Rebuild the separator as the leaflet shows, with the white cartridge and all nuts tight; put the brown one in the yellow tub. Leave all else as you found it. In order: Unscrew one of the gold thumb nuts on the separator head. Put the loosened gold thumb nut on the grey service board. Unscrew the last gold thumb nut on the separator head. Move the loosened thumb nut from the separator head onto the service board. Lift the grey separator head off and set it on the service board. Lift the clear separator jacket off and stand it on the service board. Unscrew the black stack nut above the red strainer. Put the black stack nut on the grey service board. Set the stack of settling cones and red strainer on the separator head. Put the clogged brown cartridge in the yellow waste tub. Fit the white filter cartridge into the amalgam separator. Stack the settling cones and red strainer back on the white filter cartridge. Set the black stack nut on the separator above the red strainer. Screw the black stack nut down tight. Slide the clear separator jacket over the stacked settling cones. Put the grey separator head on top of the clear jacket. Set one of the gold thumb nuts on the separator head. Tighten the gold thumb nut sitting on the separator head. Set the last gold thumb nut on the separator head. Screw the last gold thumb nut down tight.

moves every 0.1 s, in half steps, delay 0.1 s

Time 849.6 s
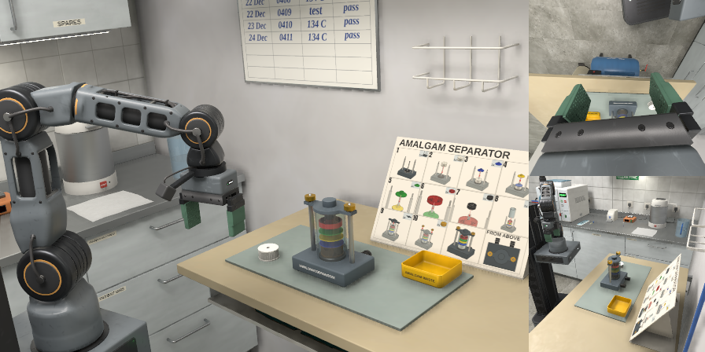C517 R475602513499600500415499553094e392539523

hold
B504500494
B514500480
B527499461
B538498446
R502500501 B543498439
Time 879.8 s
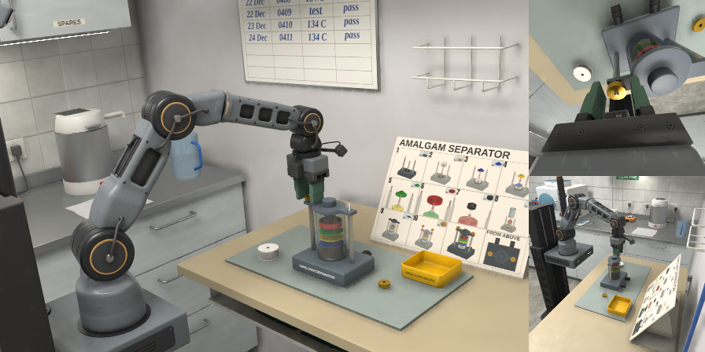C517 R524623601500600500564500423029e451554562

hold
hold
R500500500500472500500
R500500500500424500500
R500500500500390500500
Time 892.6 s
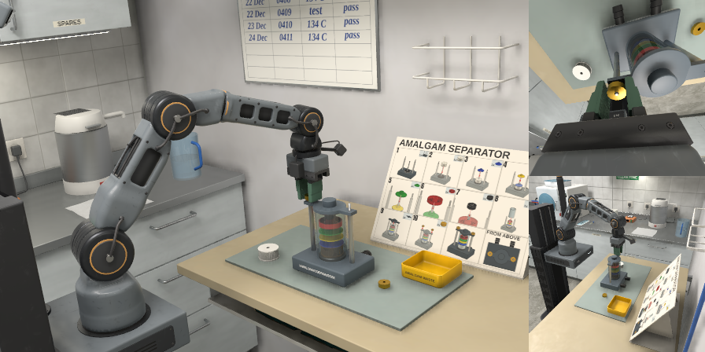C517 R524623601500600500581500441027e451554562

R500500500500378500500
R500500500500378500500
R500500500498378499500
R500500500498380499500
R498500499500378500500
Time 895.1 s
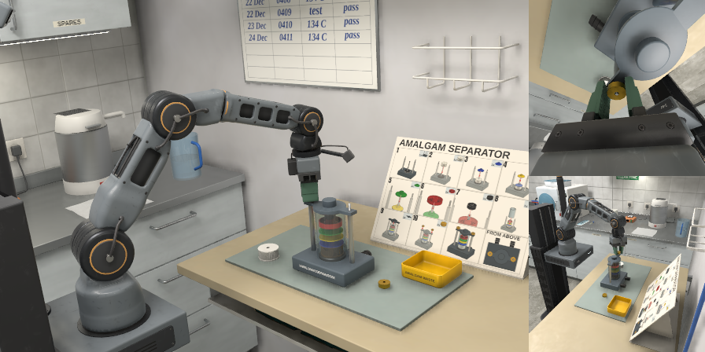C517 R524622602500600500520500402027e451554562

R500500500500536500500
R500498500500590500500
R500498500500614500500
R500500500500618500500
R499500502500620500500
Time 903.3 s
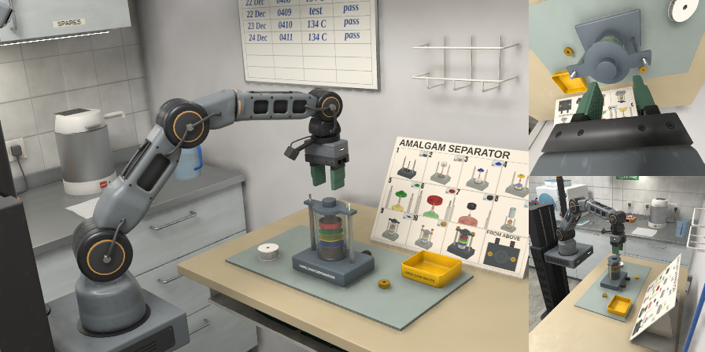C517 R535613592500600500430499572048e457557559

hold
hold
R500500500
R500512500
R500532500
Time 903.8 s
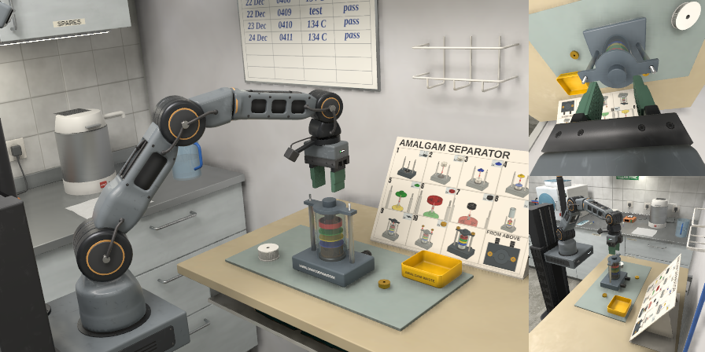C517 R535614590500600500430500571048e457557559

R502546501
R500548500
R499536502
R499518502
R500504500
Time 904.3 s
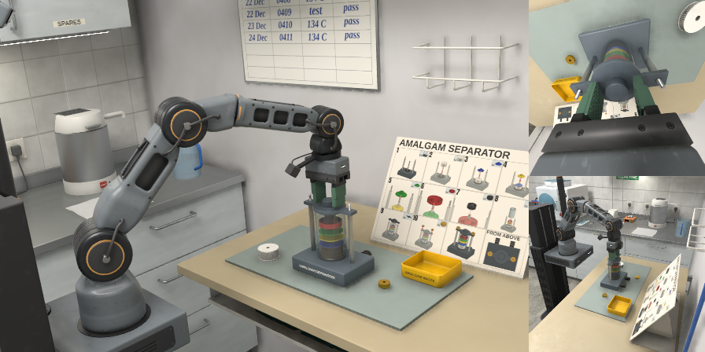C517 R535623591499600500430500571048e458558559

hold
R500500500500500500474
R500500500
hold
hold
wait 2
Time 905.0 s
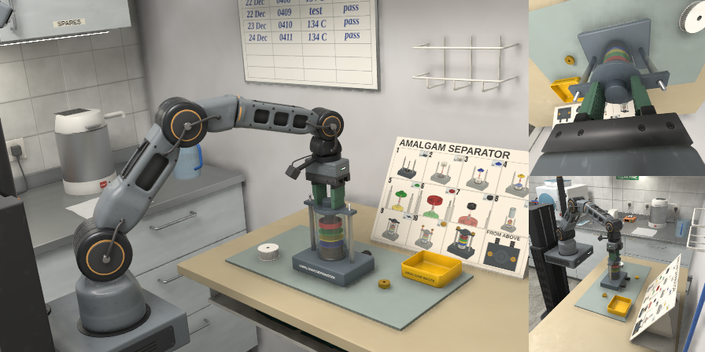C517 R535623590499600500430500571034e458558559

hold
hold
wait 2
R500474500
R497450497
R483448478500494500500
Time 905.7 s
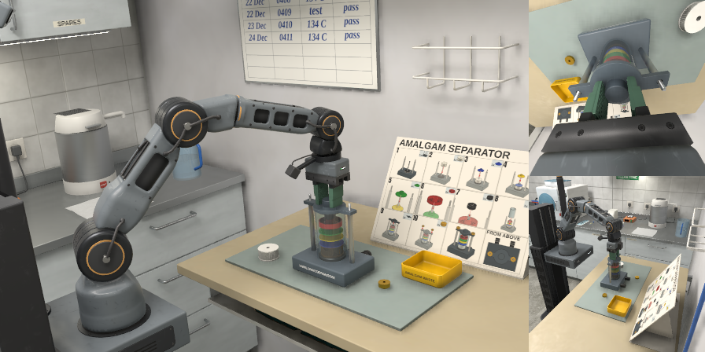C517 R535620591499600500430500571032e457557559

R469464454500488500500
R468490423500480500500
R479514404500474500500
R504544405499474502500
R524564415497476501500
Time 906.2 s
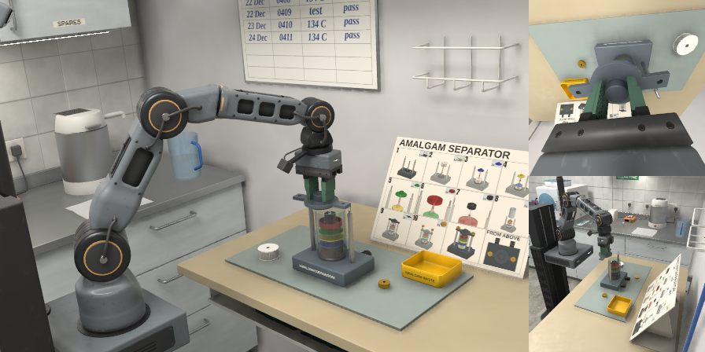C517 R530618571499600501418499557032e450550550

R538578429498478499500
R543584437498478499500
R544590446500478500500
R545594455500478500500
R542598465499478497500
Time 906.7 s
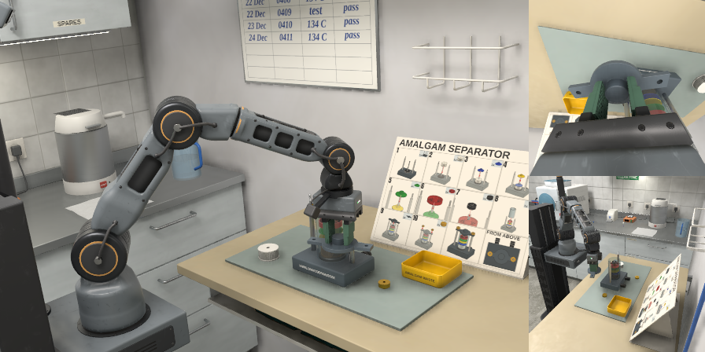C517 R539639556499600500409499541032e463559546

R536602473499480497500
R523590485501484498500
R510572495500488500500
R503546499
R502526501
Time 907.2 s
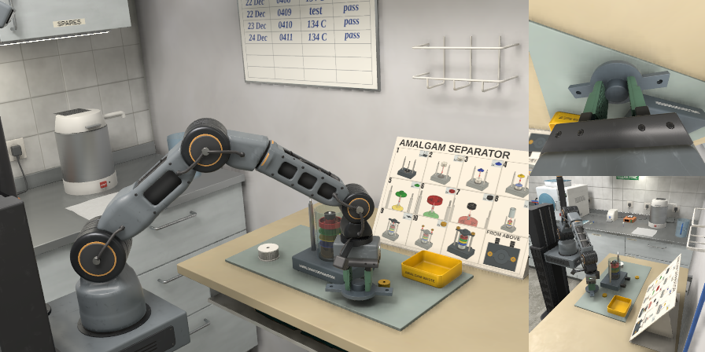C517 R545662551499600500404499527032e473569545

R500510500
hold
hold
R499504502500500500511
hold
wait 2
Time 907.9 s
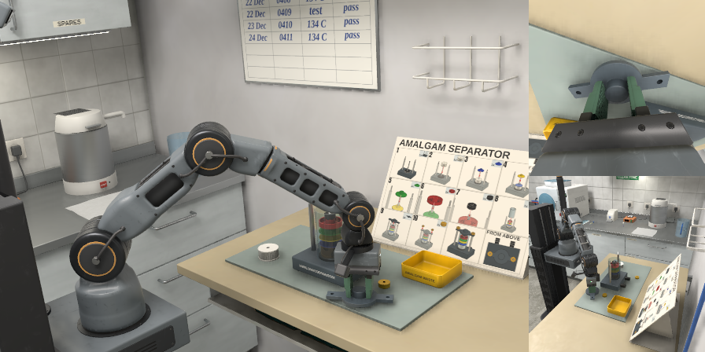C517 R546663551499600500404499527036e473570545

hold
R500500500
R500486500
R500464500500504500500
R492436503500516500540
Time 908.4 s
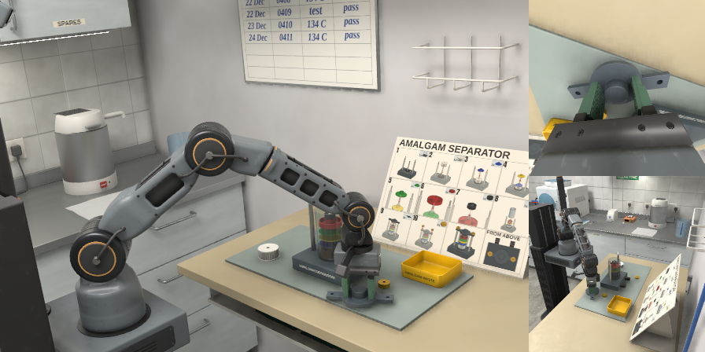C517 R546661551499600500404499528043e472568545

R479416509500536500540
R469408518500546500540
R463408529500546500540
R463412539500542500537
R466414549500540500500
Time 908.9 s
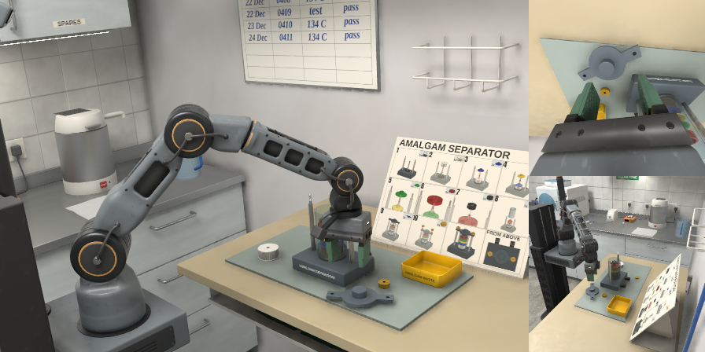C517 R539639555500600500418500558070e459556547

R473418558502538501500
R479422567501538503500
R486430574499540502500
R492438581500540500500
R499456585502542501500
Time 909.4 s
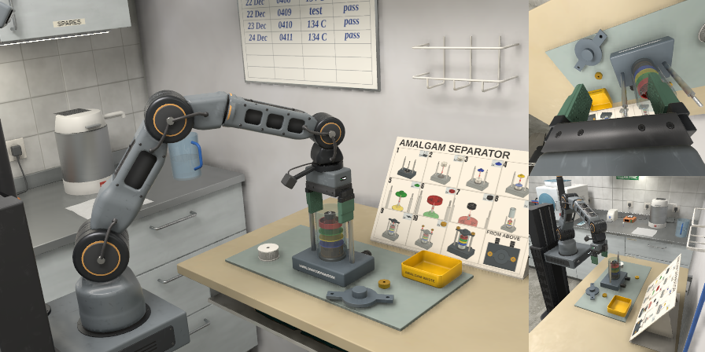C517 R533617575500600499447500585093e453552552

R506478586502546501500
R511508571500546500500
R510534547500542500500
R507538522502528501500
R502522507502512501500
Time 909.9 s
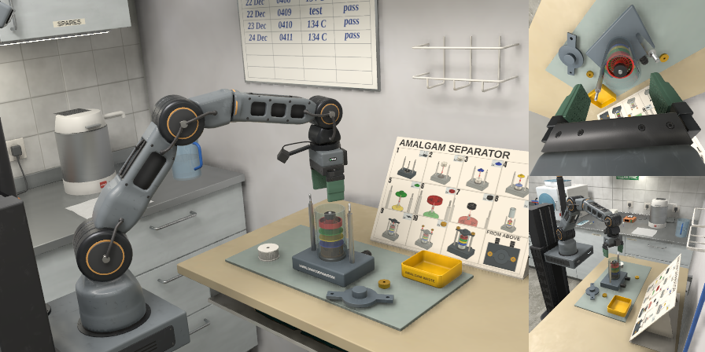C517 R535619590499600499481501598093e457557559

hold
hold
hold
R503522499
R502542501
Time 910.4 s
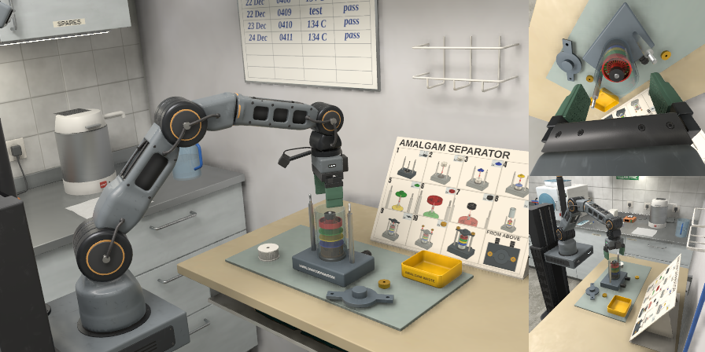C517 R535620591499600500483500599093e458558559

R500550500
R500544500
R500526500
R500510500
hold
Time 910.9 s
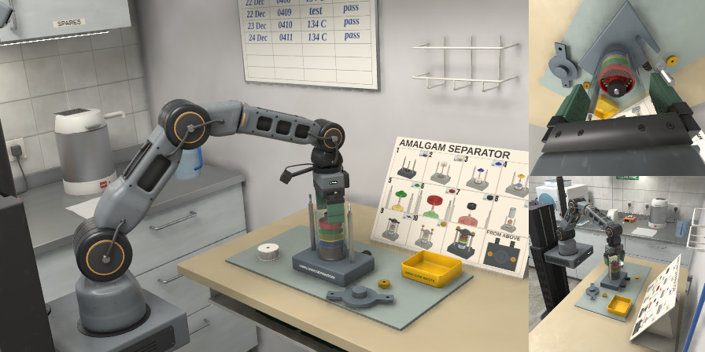C517 R535631591499600500483500599093e459559560

R500498500500502500470
hold
R500500500500500500500
hold
hold
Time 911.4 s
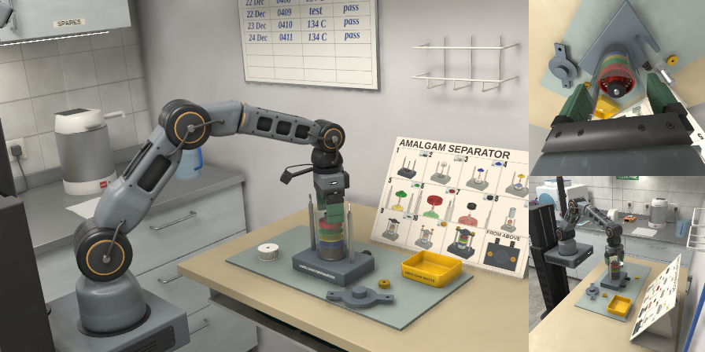C517 R535631591499600500484500599074e459559560

hold
hold
hold
R500472500
R500442500
R498426499
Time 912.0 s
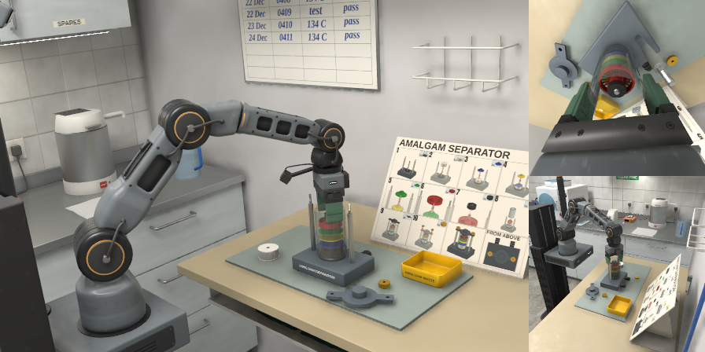C517 R535627591499600500484500599074e458558559

R498424499
R500424500
R500424500
R500424500
R499420502
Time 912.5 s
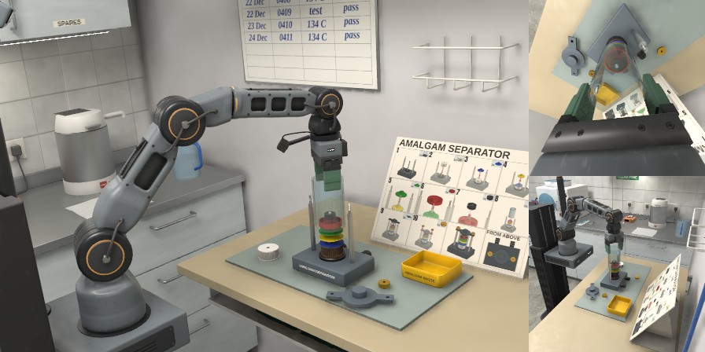C517 R535605591499600500484500599074e457557559

R495414513
R488412532
R479430560
R472460584
R468500595
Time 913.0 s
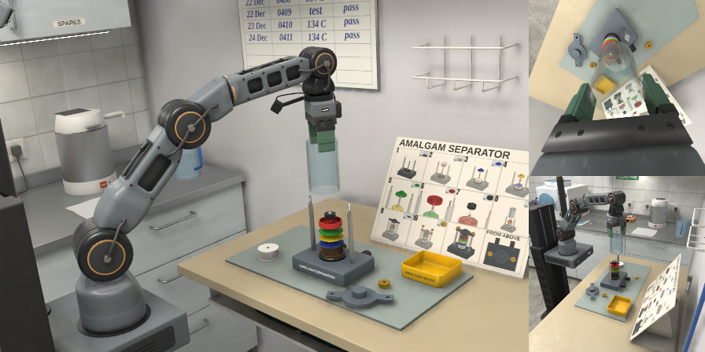C517 R532586600499600500484500599074e460562566

R468532593
R471558581
R476576568
R482590553
R486598542
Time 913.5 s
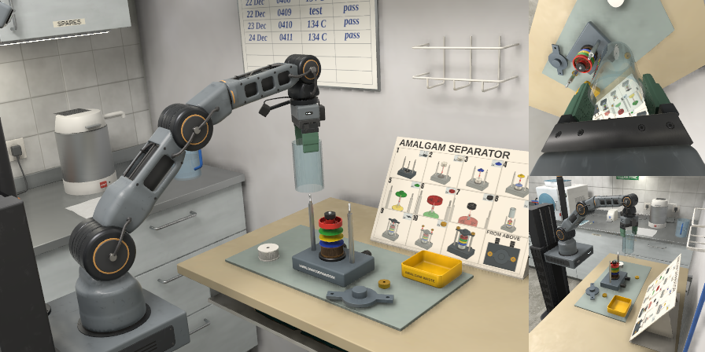C517 R525599621499600499483500599074e456563573

R490602531
R494604521
R497606514
R496604509
R499590504
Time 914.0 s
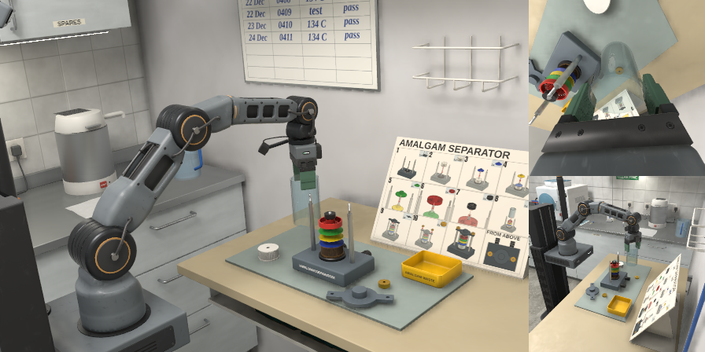C517 R523627628499600499484500599074e457565576

R499568502
R500544500
R500524500
hold
hold
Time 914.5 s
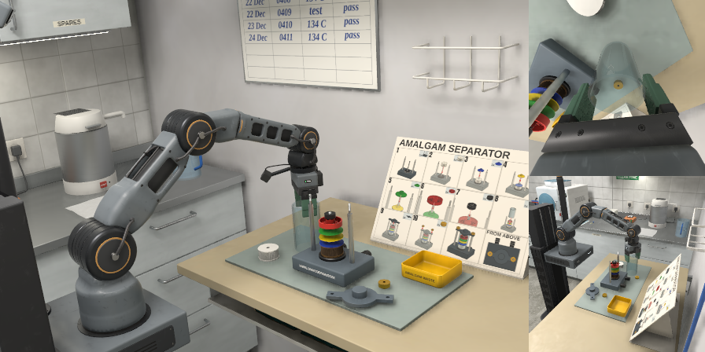C517 R522641628499600500484500599074e458568578

hold
R500504500500500500511
hold
hold
hold
R501486498500502500500
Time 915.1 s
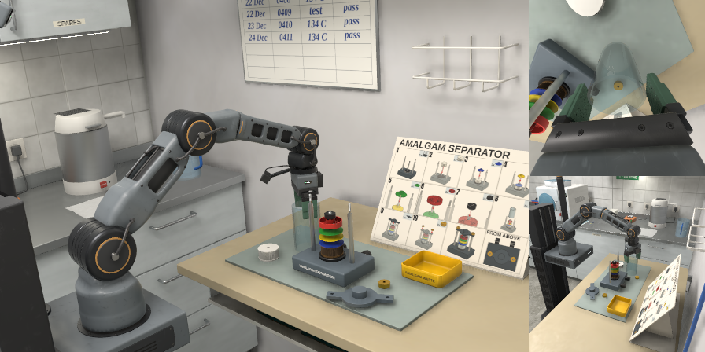C517 R522641628499600500484500599085e458568578

R501464498500504500500
R499448491500528500460
R494442476500568500460
R493446457500596500460
R494450438500604500500
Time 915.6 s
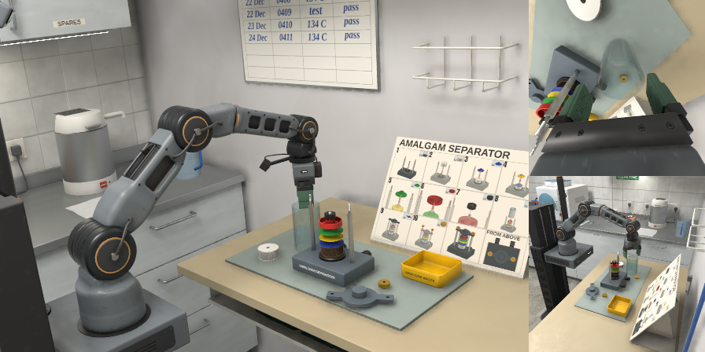C517 R521629623499600500527500596077e455562573

R496454426500604500463
R503458420500604500500
R512462419499606502500
R521468422499606502500
R529476430499604502500
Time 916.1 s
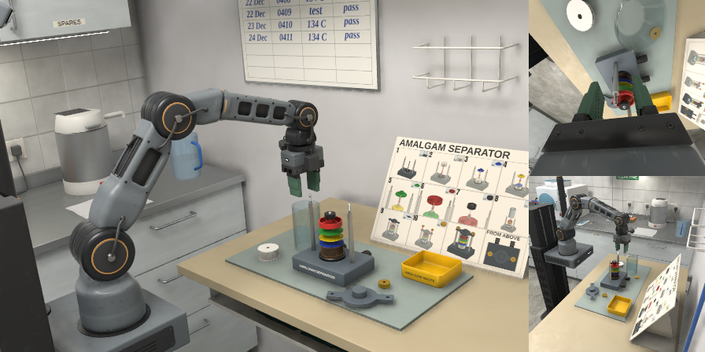C517 R523619605499600500591501541040e450554562

R536482441500604500500
R539492455498604499500
R541504466498604499500
R536516480500602500500
R526528489500600500500
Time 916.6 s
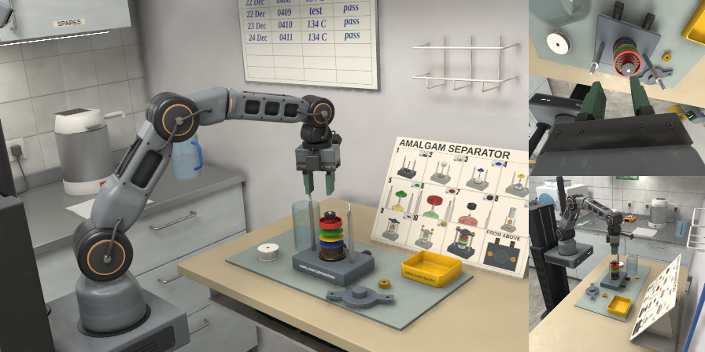C517 R532617592499600500585501448040e456556559

R515528495500576500500
R507516498500538500500
hold
hold
hold
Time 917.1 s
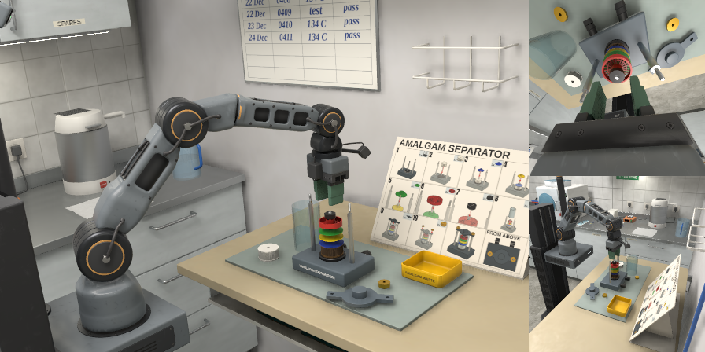C517 R535621591499600500555501416040e458558559

hold
R500520500
R500542500
R500550500
R500544500500500500476
R498526499
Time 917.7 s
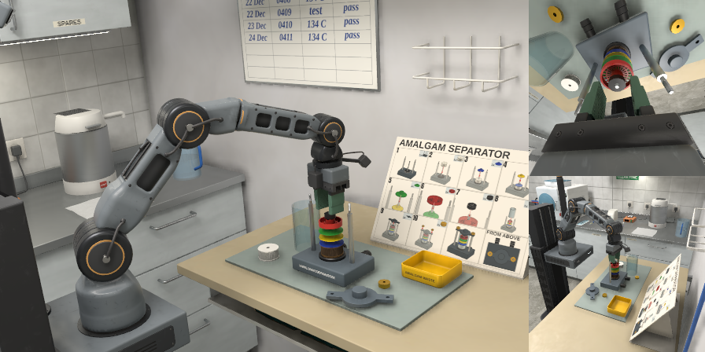C517 R535630591499600500555501417040e459559560

R500510500
hold
hold
hold
R500500500500492500500
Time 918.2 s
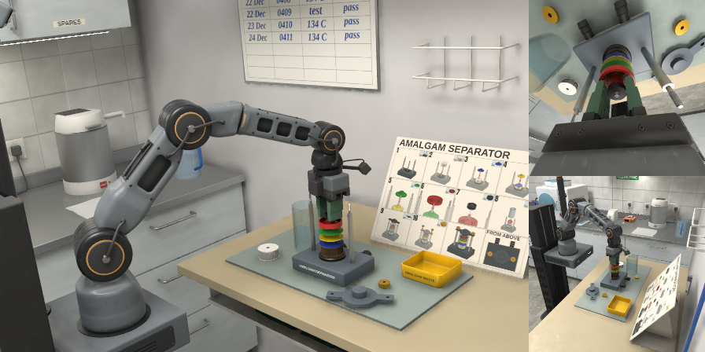C517 R535632590499600500555501417026e459559560

R500500500500450500500
R500500500500404500500
R500500500500382500500
R500500500501378498500
R500500500501380498500
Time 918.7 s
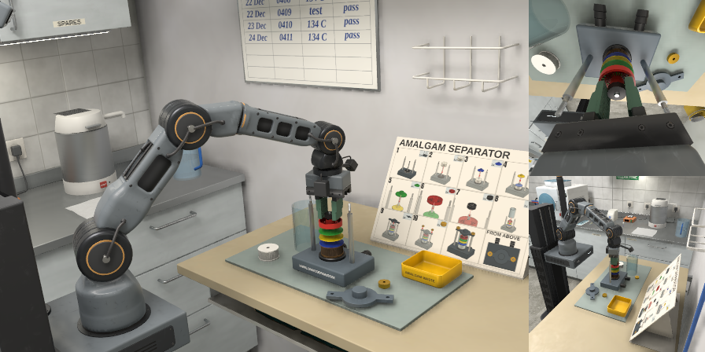C517 R535632590499600500596501471026e459559560

R500500500500380500500
R500500500500378500500
R500500500501378498500
R500500500501378498500
R500500500500378500500
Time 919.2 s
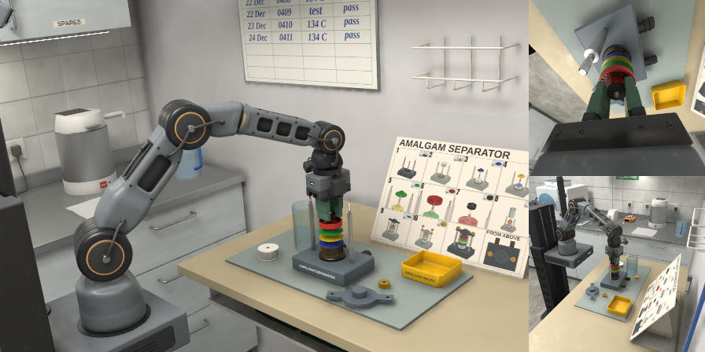C517 R535632590499600500568501573026e459559560

R500500500500378500500
R500500500500380500500
R500500500500378500500
R500500500500378500500
R500500500500378500500
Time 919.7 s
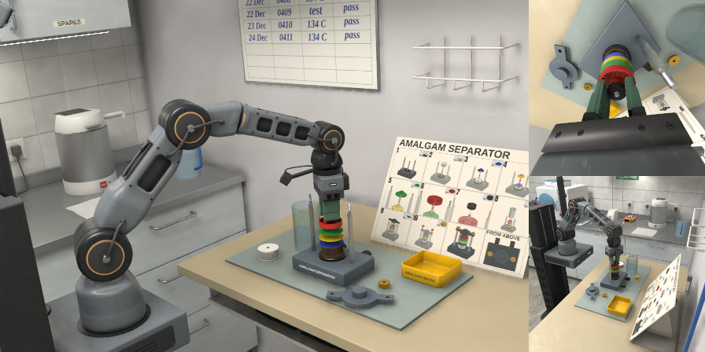C517 R535631590499600500463500593026e459559560

R500500500500380500500
R500500500500378500500
R500500500500378500500
R500500500500378500500
R500500500500378500500
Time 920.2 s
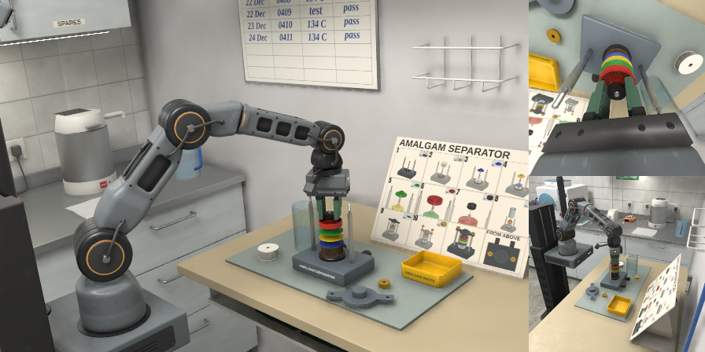C517 R535631590499600500400499496026e459559560

R500500500500380500500
R500500500500380500500
R500500500500378500500
R500500500500378500500
R500500500500378500500
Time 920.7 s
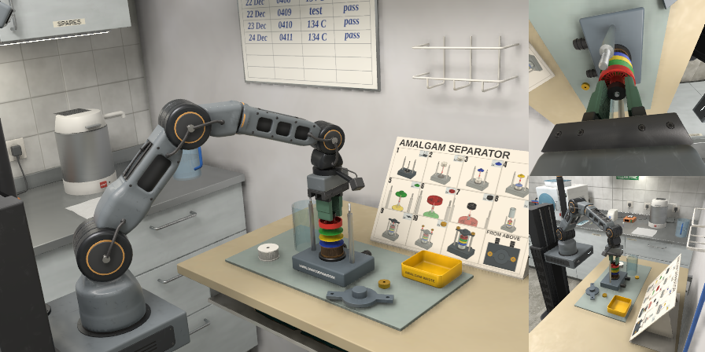C517 R535631590499600500450500413026e459559560

R500500500500386500510
R500500500500424500509
hold
R500500500500536500500
R500500500500592500500
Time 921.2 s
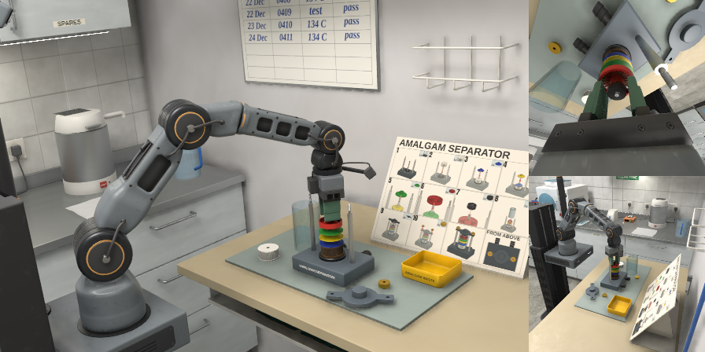C517 R535631590499600500512500401036e459559560

R500498500500618500500
R500498500500622500500
R500500500500622500500
R500500500500622500500
R500500500500622500500
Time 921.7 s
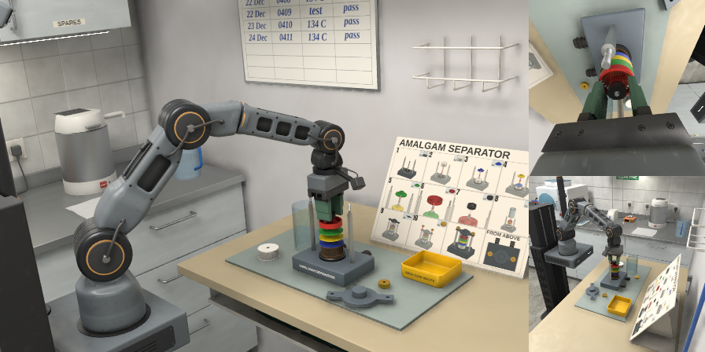C517 R535631590499600500412499452035e459559560

R500500500500620500500
R500500500500620500500
R500500500500620500500
R500500500500622500500
R500500500500622500500
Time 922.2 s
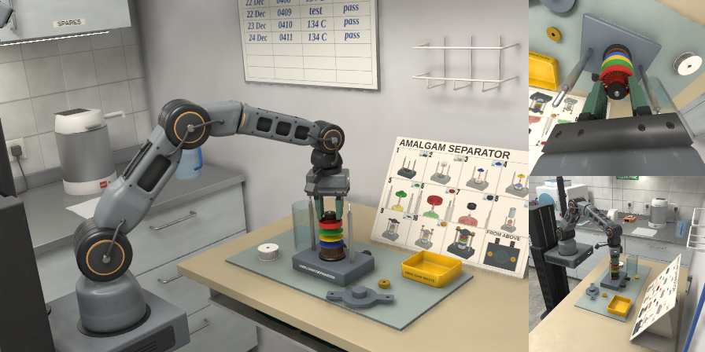C517 R535631590499600500412500548035e459559560

R500500500500622500500
R500500500502622501500
R500500500502620501500
R500500500500622500500
R500500500500622500500
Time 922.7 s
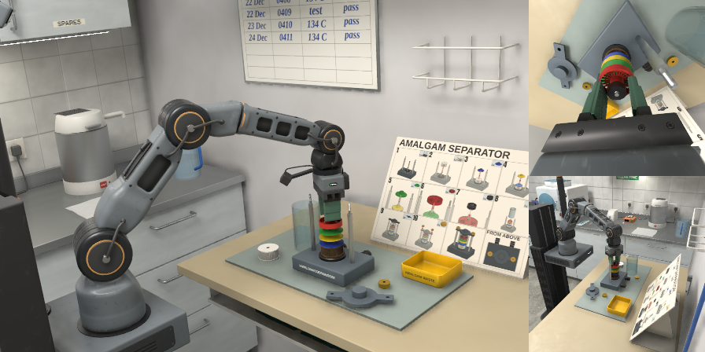C517 R535631590499600500505500600035e459559560

R500500500500620500500
R500500500500622500500
R500500500500622500500
R500500500500620500500
R500500500500620500500
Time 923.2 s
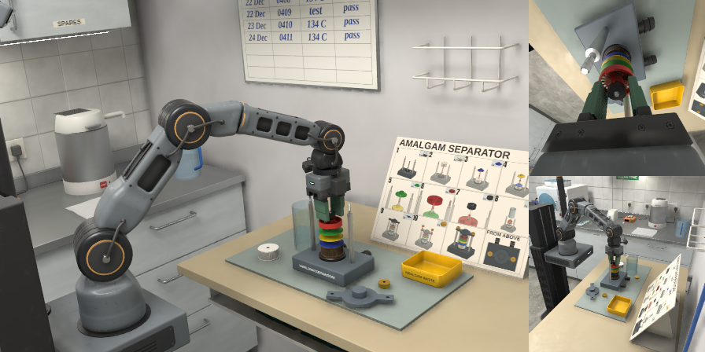C517 R535631590499600500592501539035e459559560

R500500500500622500500
R500500500500622500500
R500500500500622500500
R500500500500614500482
R500500500500578500500
